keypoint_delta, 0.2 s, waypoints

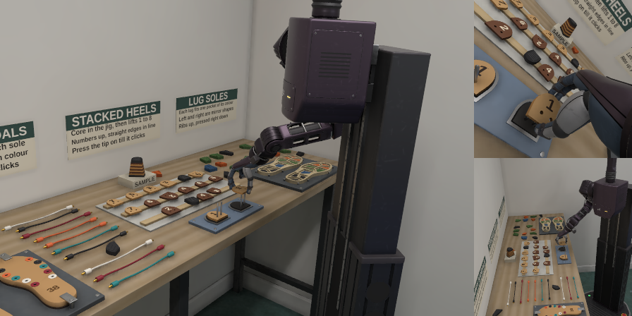R 38 526 1355, 0 100 0, -80 0 60, 49, tips 13 8 104, 20 70 106, 5 69 105, -9 36 47, -18 35 43. Base. Camera 601, 2 30 95, 100 -5 0

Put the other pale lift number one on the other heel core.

R500506499488500509511500492t501513499i499494500m500493499r501499500l501499501 B500500500
